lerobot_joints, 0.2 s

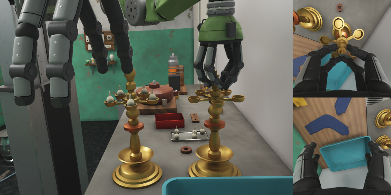R joints 46 -8 93 33 108 162 -28, 386 -513 342, 0 0 -100, 0 100 0, 126, tips 18 -74 147, 18 74 147, -18 74 147, -18 -74 147. L joints -38 26 37 46 126 140 19, 510 -141 251, 1 0 -100, 82 57 0, 19, tips 18 17 146, 18 -18 146, -18 -6 146, -18 4 146. Torso joints 824. Base. Camera 540 -766 391, -31 91 -27, 95 31 -6
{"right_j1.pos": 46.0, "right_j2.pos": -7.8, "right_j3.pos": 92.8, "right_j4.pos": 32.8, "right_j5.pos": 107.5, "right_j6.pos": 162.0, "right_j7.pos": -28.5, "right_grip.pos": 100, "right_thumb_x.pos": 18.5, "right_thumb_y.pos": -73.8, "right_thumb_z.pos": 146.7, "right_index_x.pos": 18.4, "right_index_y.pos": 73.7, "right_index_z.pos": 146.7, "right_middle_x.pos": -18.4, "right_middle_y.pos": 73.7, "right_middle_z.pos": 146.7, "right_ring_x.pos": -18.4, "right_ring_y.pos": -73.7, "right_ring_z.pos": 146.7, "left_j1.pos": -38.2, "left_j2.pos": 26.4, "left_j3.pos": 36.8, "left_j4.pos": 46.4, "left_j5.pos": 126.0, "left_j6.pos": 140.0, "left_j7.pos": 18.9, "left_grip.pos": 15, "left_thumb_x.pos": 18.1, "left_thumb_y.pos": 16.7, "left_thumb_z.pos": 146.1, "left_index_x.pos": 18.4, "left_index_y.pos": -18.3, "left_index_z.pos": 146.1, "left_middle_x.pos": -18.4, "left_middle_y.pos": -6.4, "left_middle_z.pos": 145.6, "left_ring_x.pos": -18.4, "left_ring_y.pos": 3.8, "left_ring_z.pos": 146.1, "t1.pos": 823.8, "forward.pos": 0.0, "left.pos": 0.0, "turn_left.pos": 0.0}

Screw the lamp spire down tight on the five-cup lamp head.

{"right_j1.pos": 46.0, "right_j2.pos": -8.0, "right_j3.pos": 93.1, "right_j4.pos": 32.9, "right_j5.pos": 107.5, "right_j6.pos": 162.1, "right_j7.pos": -28.5, "right_grip.pos": 100, "right_thumb_x.pos": 18.5, "right_thumb_y.pos": -73.8, "right_thumb_z.pos": 146.7, "right_index_x.pos": 18.4, "right_index_y.pos": 73.6, "right_index_z.pos": 146.7, "right_middle_x.pos": -18.4, "right_middle_y.pos": 73.6, "right_middle_z.pos": 146.7, "right_ring_x.pos": -18.4, "right_ring_y.pos": -73.6, "right_ring_z.pos": 146.7, "left_j1.pos": -38.8, "left_j2.pos": 24.3, "left_j3.pos": 41.2, "left_j4.pos": 43.3, "left_j5.pos": 126.7, "left_j6.pos": 139.2, "left_j7.pos": -2.1, "left_grip.pos": 3, "left_thumb_x.pos": 18.3, "left_thumb_y.pos": 2.3, "left_thumb_z.pos": 140.3, "left_index_x.pos": 18.4, "left_index_y.pos": 3.8, "left_index_z.pos": 136.6, "left_middle_x.pos": -18.4, "left_middle_y.pos": 14.4, "left_middle_z.pos": 134.1, "left_ring_x.pos": -18.4, "left_ring_y.pos": -18.3, "left_ring_z.pos": 133.3, "t1.pos": 824.0, "forward.pos": 0.0, "left.pos": 0.0, "turn_left.pos": 0.0}
